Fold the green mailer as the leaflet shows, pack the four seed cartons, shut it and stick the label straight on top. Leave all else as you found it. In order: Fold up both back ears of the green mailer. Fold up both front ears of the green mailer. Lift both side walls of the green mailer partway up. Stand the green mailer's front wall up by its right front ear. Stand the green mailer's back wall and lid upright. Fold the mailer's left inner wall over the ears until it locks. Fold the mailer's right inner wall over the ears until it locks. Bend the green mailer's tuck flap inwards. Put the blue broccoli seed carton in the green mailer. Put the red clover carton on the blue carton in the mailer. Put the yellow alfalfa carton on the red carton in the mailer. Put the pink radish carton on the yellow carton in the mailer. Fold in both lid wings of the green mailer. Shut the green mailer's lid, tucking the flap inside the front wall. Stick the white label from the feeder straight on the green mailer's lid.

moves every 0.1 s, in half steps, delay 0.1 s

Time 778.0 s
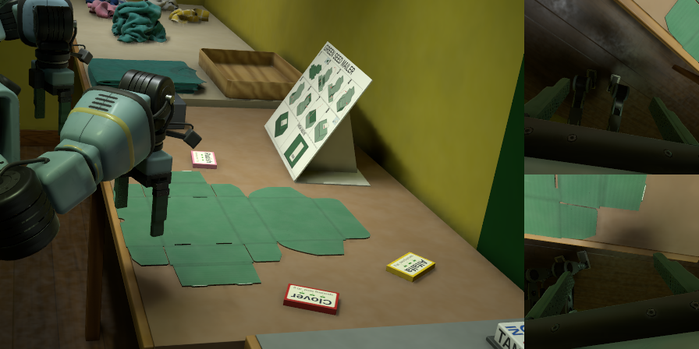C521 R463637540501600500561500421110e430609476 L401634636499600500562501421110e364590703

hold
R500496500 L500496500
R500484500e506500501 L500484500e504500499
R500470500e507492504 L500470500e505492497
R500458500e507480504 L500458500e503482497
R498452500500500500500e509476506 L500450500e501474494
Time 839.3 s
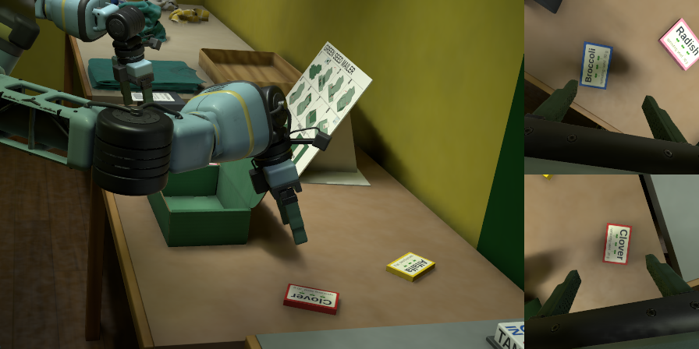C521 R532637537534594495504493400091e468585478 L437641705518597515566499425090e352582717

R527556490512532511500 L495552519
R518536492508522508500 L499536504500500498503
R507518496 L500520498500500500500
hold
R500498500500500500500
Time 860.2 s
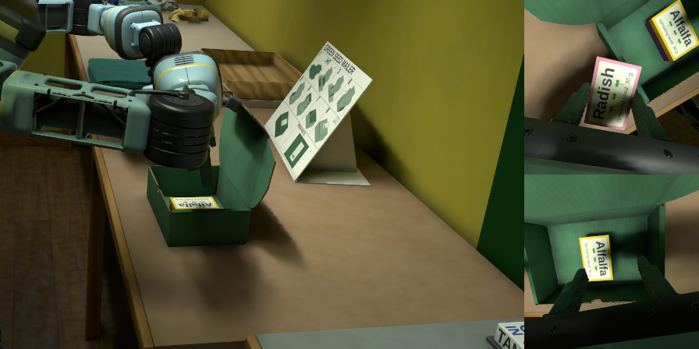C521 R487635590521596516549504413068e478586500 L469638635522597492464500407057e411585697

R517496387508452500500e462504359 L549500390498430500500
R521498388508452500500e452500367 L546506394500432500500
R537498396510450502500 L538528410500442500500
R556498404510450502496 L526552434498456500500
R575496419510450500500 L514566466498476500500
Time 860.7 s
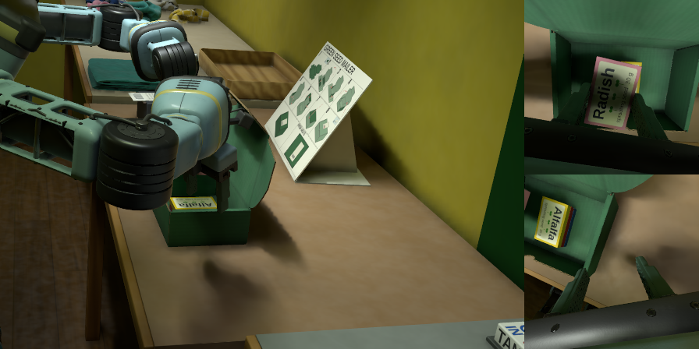C521 R494635560508595532583511445062e466587468 L481642608523597506523501403057e432588671

R590494435509448498500 L506564491
R595476455509446498500 L500546502
R592452475510442500496 L500526502500500500515
R578426500510442500500
R560410523509448498500e543462584 L500504500
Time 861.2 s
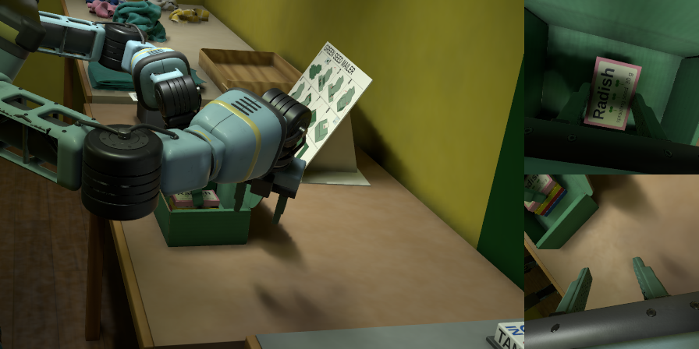C521 R515629547491591540598515487057e467587470 L482654605523597507530500404059e432594669

R542410531507456498500e537458585
R533424526504464499500e528460581
R522448518504474499500
R515464514502484499500
R507482506500492500500
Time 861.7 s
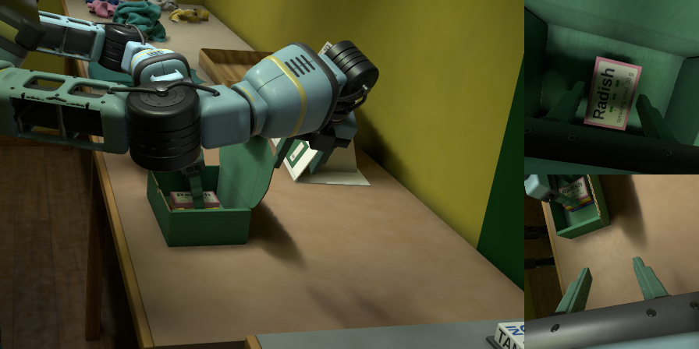C521 R526607553475588540595514527057e476577493 L482654605523597507530500404072e432594669

R501494502500498500500
hold
hold
hold
hold
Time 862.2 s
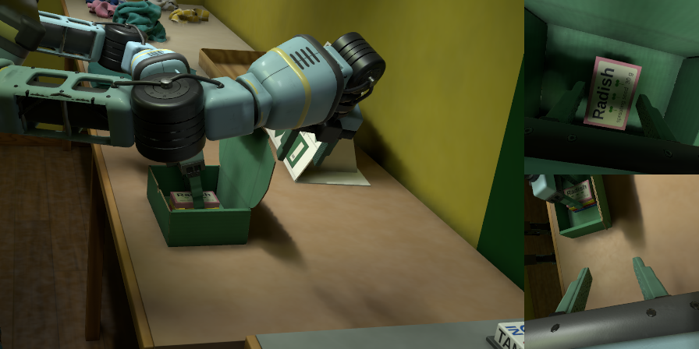C521 R527606553474588540595514529057e476576494 L482654605523597507529500404072e432594669

R499500504 L500474500
R498500508 L499446504500502500500
R497500514 L490424524498508500500e490454533
R496500518 L480422549497516497497
R493500521 L469442579495526497500
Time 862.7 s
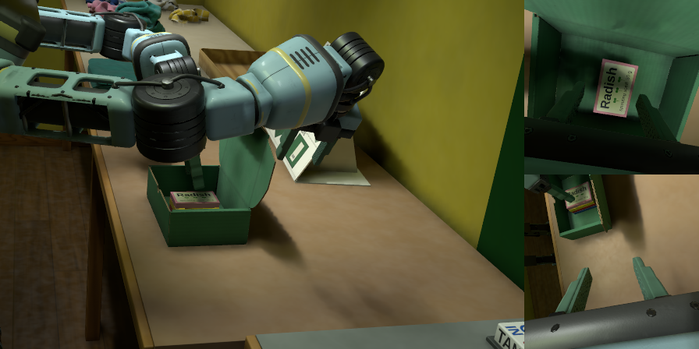C521 R527606555474588540595514529057e477576494 L480642608524597506526499403072e431589672

R493498521 L459466601495534497500
R493500519 L456480613495538497500
R493500519 L456482613495540497500e394490598
R494502517 L455482611495540497500e387488586
R495500519 L460478608495540497495
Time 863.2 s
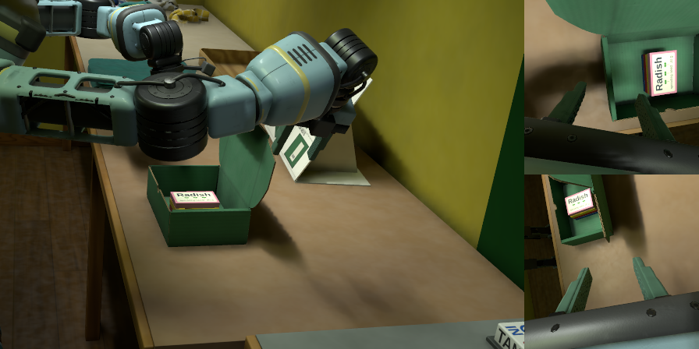C521 R525606561475588540595514529057e477577497 L468633639527596490489493401069e403584703

R495500519 L481470596493550496500
R493502519 L508460578491562496500
R494500517 L541450545491568494500
R496500518 L566444518491570494495
R496500518 L580442501489572493500
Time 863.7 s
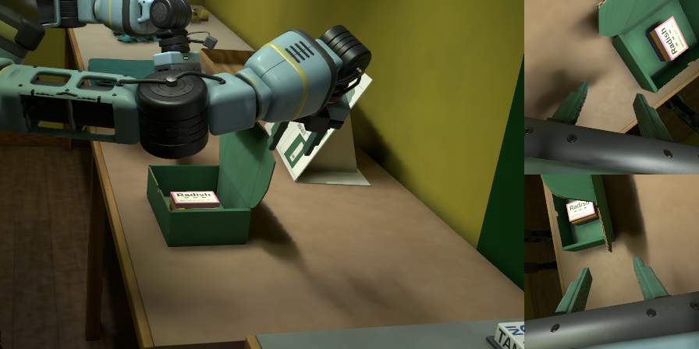C521 R523606566475588540595514529057e477577499 L471623656521593470443487419059e391583709

R496502518 L581442497489570493500
R494500517 L571450496492562492500e585478444
R495500513 L558458498494550492500
R498498510 L541470500495536495500
R499500506 L527480498497524497497
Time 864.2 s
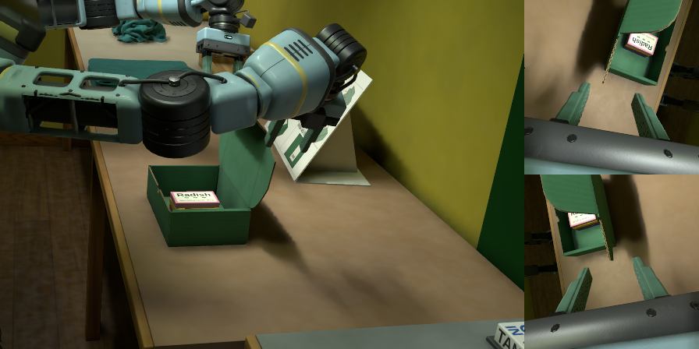C521 R522606570474588540595514529057e478577501 L491609655503588453407485466059e414578694

L515492499499512498500
hold
L500500502
hold
R500500500
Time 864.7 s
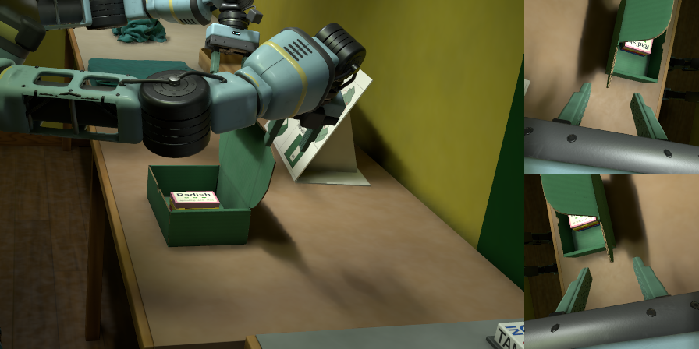C521 R522606570475588540595514529057e478577502 L492608655502588453405486471056e417577692

hold
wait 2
R494512507500500500492e499500496 L500514492500500500494
R486526515500500500481 L499528485500500500482
R481538520 L501540480
R481542520500500500478 L501542478500500500483
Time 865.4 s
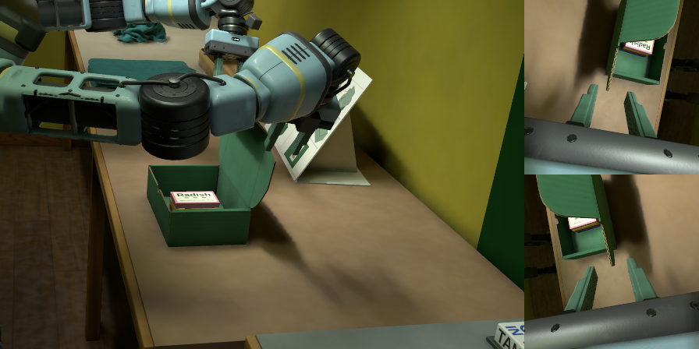C521 R520610573475588540595514529038e478578501 L492612653502588453405486471038e417579692

R483538519 L501538480
R488530514500500500476 L500528484500500500477
R494516509 L500516492
R497506503
hold
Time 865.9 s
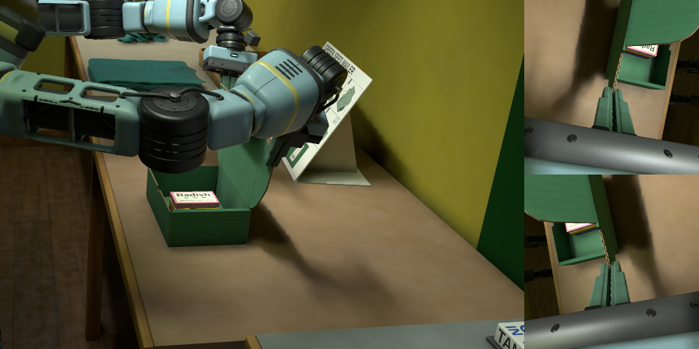C521 R517617576475588540595514529002e478583500 L492619649502588453405486471002e417583692

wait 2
L500504498502498500500
R493504502500512502500 L497504495502488500500
R487502501498526500500 L491502494504474501500e478494522
R481502502496540499500 L486502488506460501500e468490529
R475502502494552501500 L483500486508448502500
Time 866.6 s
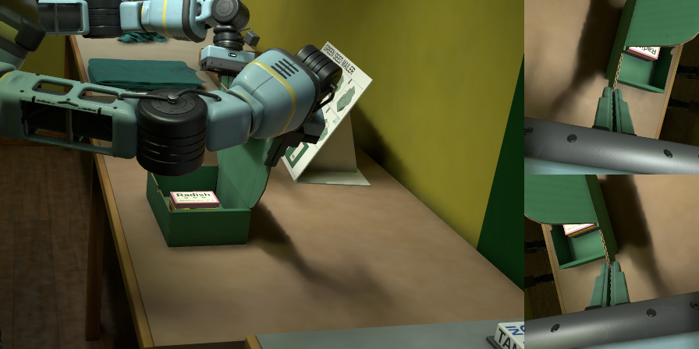C521 R516616575481589541598513516002e477583494 L491619649508589455410486458002e412582696

R472500506492560500500e489486458 L481500483507440504500
R470500507492562498500e491480467 L482500479507436504500
R469502511492564498500e494478480 L483500477508434502500
R470502513492564498500 L483502475508434500500
R472502516492562498500 L488502474508434500500
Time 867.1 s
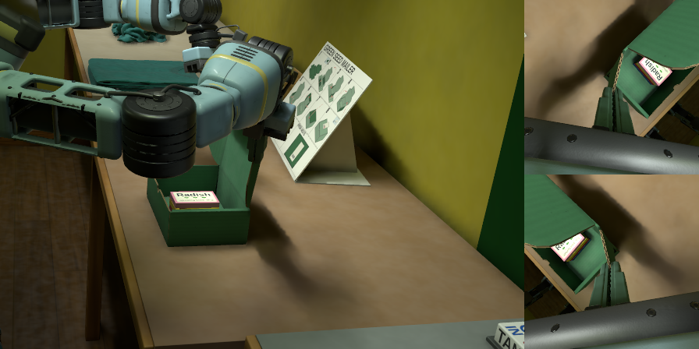C521 R509616576509592539591509459002e474578485 L486618644528592473448491415002e406579701

R471502518492562498500 L490502473508434500500
R473504520495564497500 L492504471506434499500
R473504520495564495500e511478542 L492506471507436498500e531480474
R474506523498562493500e511480550 L492506471506436493500e537480468
R473510520500560490500e510486552 L491510471505436489500
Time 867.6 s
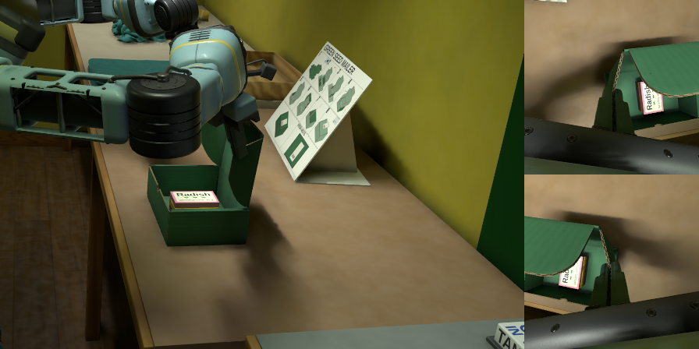C521 R502616580534592522551502414002e476573494 L483618637539592501506498400002e413574695

R465516516507554479500 L482516471506444477500
R457524508512542468500 L472524473510456465500
R453534497516524459500 L462534479513474456500
R451540490518510453500 L457540483514488450500
R456544487517502455500e504538519 L460544486514498450500e514540485
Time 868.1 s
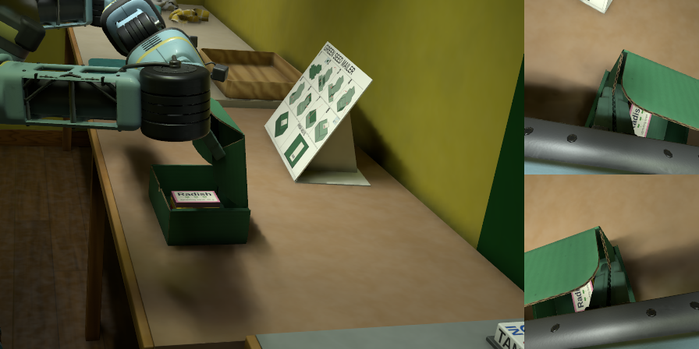C521 R492620582567573513516503401002e478576502 L475623630562574527543496410002e419578689

R462544489516500459500e504540528 L466542488515500456500e520540478
R471536491512500468500e501538529 L473536492512500466500e520538476
R479528495509500478516e500532525 L481528493508500475500e515532479
R486516497507500489500 L491516496505500487500
hold
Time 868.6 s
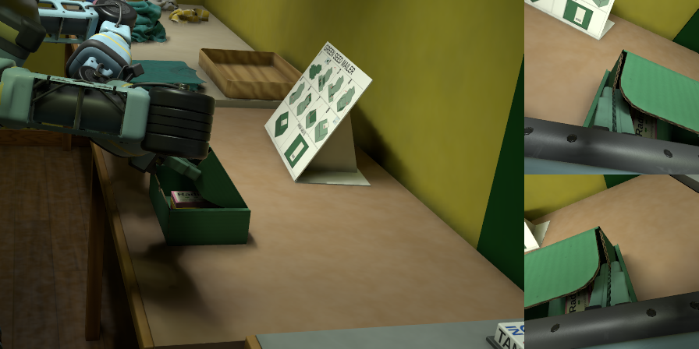C521 R485629580588544520517509402012e479584509 L468631627583544533541491409002e424587684

hold
R498500500
R481492493 L500502500500500500500
R469482484499500506507
R479480466492502523500
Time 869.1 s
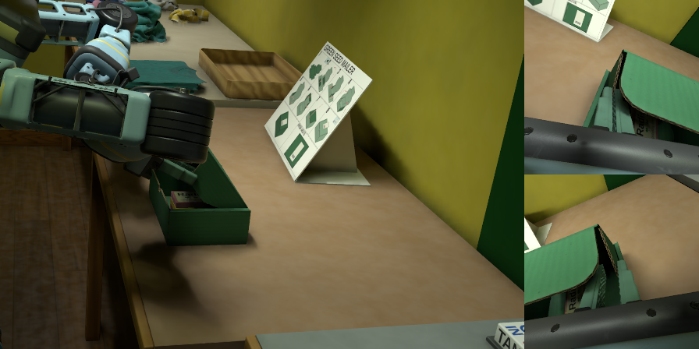C521 R482628579587544520517510402019e478584508 L468631627584544533541490409002e423587684

R499480452484500539506e492464424
R509474461475480537500e486442406
R511464480467456525506e478434412
R510462492465444516500e475442424
R509462496464440514506e473448434 Le502502499
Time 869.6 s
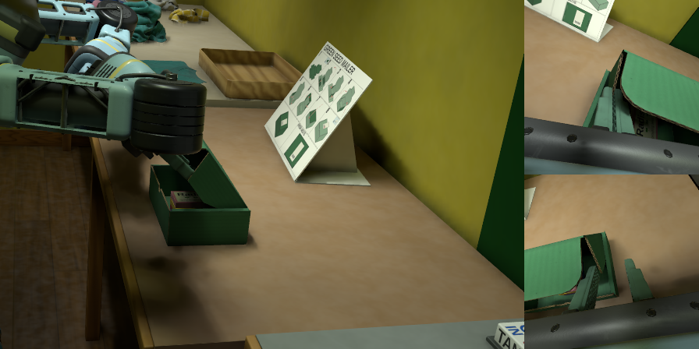C521 R482620571568570522536495407037e474571487 L468631627584544533541491409002e423586684

R508464494464438514500e474454446 Le503502497
R510460494466440512506
R509464498466440512500
R504466507464440512505
R498474533464440512500
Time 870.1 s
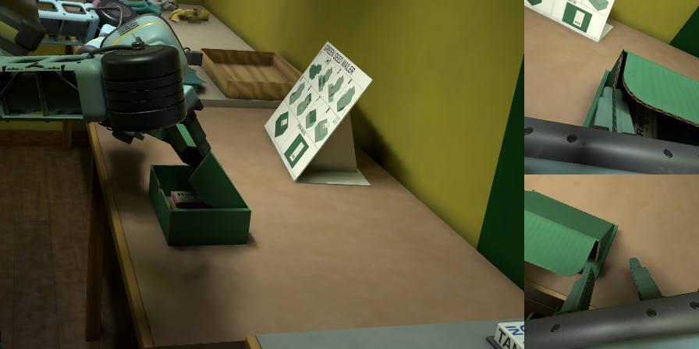C521 R484611570544586528580477445054e469560479 L468631627584544533541491409002e423586684

R493480562464440512506
R487488589464440512500e525468617
R482492609464442512505
R481498615464442512500
R480506608469446511500
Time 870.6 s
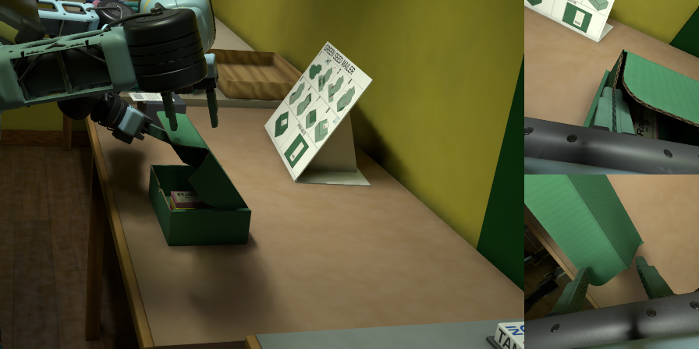C521 R480606591520597514598479504065e475554511 L468631627584544533541491409002e424586684

R487532571480464507500
R494556532491482502500e501522548
R500554508498494500500
R500538500
R500520500
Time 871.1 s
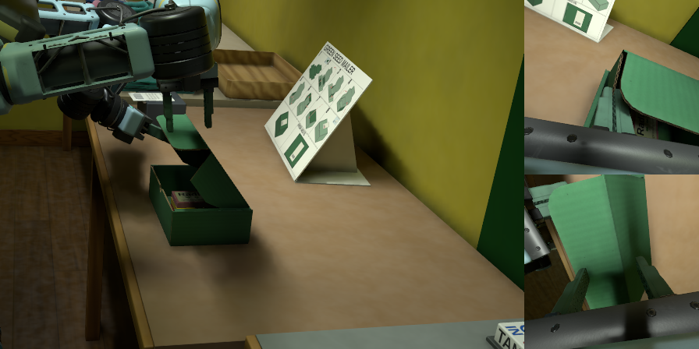C521 R478616604513599504595486530065e475559525 L468632627584544533541491409002e424586684

hold
hold
L501500502500500502516
L501498502500500502518
L486492499
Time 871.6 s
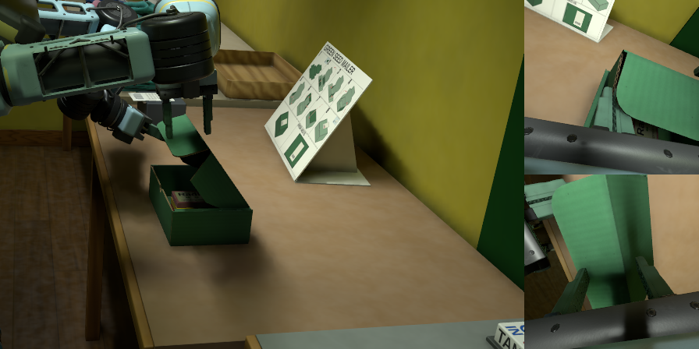C521 R478617604513599504595486529065e475559525 L468632628583544533541491409016e423586684

R500504500 L468482496497500505508
L466482521492500525500
L480488551489504545500
L502496558503528546500
L521502548517554539500e407444578
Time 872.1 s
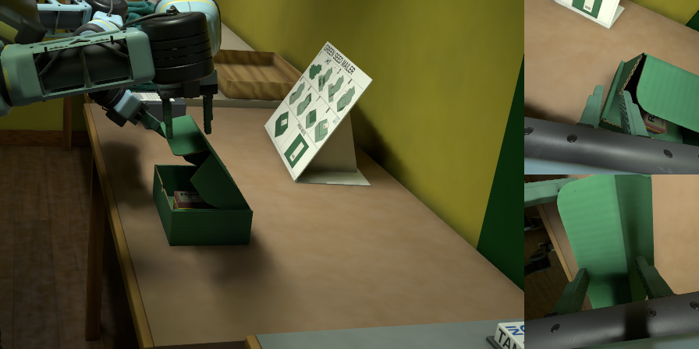C521 R478618604513599504595486529065e475560525 L463629635572565526534499406024e412580696

L529506542523566534500e414448559
L529506540523568532503
L528508536522568528500
Re500500502 L529508532523566524503e464462514
Re500500502 L528508527524564520500e483452502
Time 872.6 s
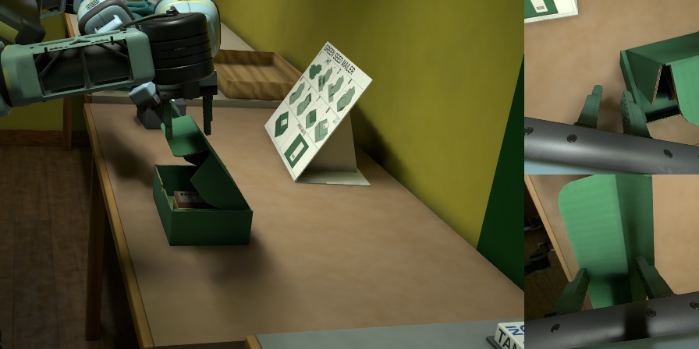C521 R478618604513599504595486529065e475560525 L470631645559581500471521407028e394569707

L529508525522564518500e495460495
L527510523521564515500e501472494
L528512519522564511500e513480489
L531510516520566509505e520486486
L532512514521568507500
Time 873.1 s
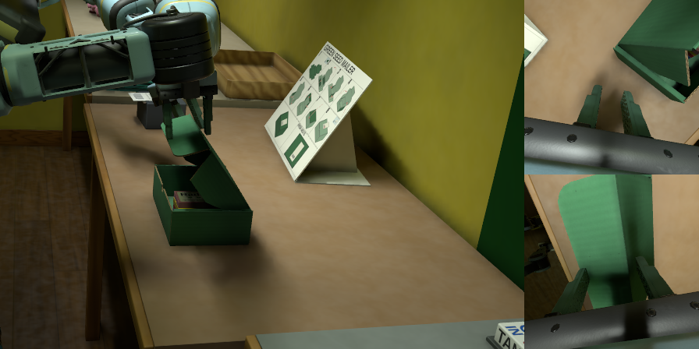C521 R478618604513599504595486529065e475560525 L478634651543589486422529445033e396562704

L532510512519568505500
L534514512519570505503e531530489
L535516510520574503500e536538486
L536518511520578501503e538530478
L536518511520578501500
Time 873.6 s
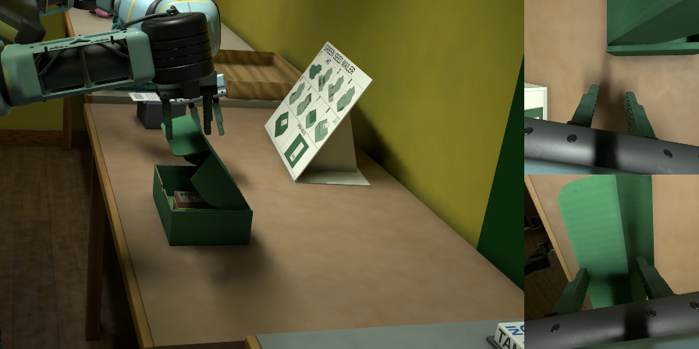C521 R478618604513599504595486529065e475560525 L487638654527594478405530511039e405568700

L539514507518580500505
L540518505518580502500
L541522491516578500518e562524447
L541528465513574499500e562520437
L538532437507562498526
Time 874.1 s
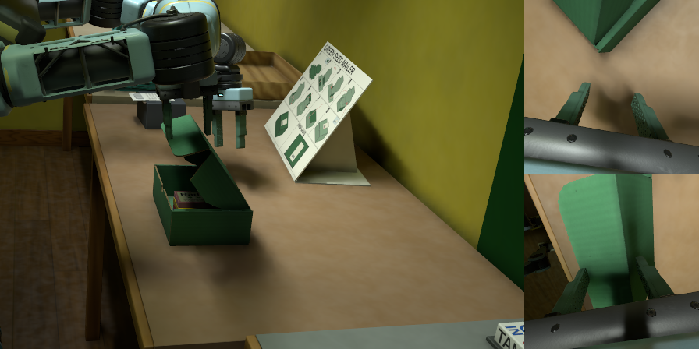C521 R478617604513599504595486529065e475559525 L498643652510597478437523574062e420575688

L533536415502546499500
L528534408498534500528
L526532408496530499500e544528428
L513528419496524499512e532518442
L490518440496516499500
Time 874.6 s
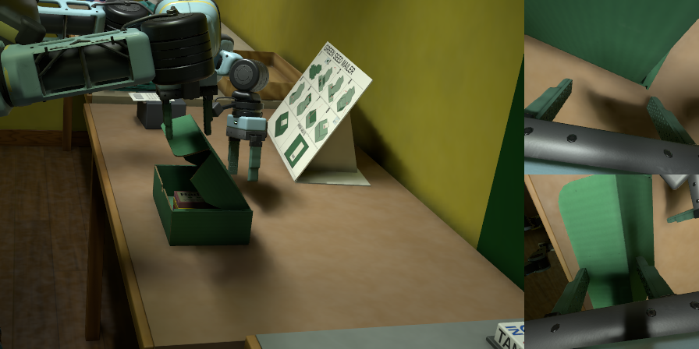C521 R478618604513599504595486529065e475560525 L505651631503597475464524590110e431582672

R498508500500500500497 L476510463498508500500
R494526501500500500497 L475506484
R490540500500500500496 L483502492
R490546500
R492544498500500498494
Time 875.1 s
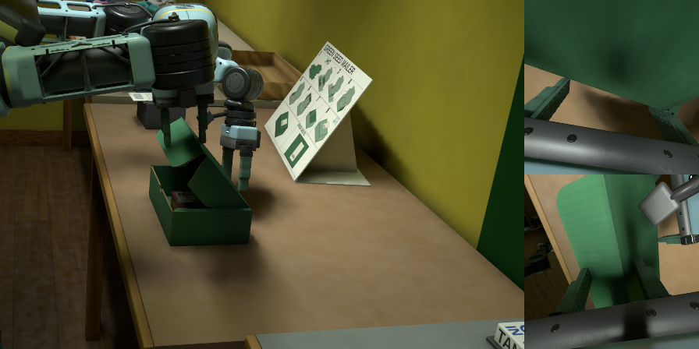C521 R476624604513599504595486529058e476563526 L501653624501596474470525592110e432583671

R498538500502500492500
R500532500506500485490e500500498
R502528500508500473490
R502522499510500465495
R504520501511500464497
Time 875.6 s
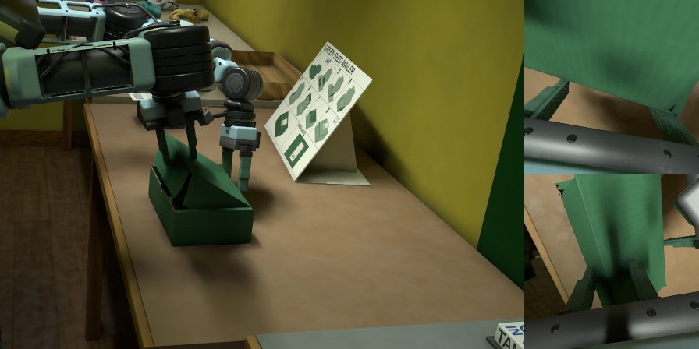C521 R475632604531595510590467528040e476563526 L501653624501596474469526592110e432583671

R500522500510500467500
R498524500511500472500
R499524498508500477503
R497526497506500483500
R491524496500500498518
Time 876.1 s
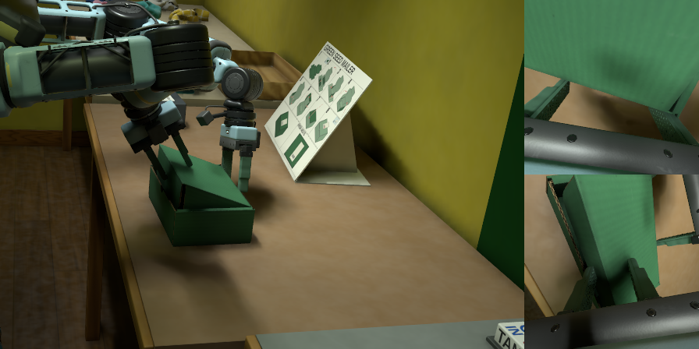C521 R474638604552584517580446525044e475565529 L501653624502596474469526592110e432583671

R479522493492500527500e504510493
R473516492484502548514e503508488
R475512492481500553500e505518489
R482510496484500550503e506526491
R484518496488500542500e506532493
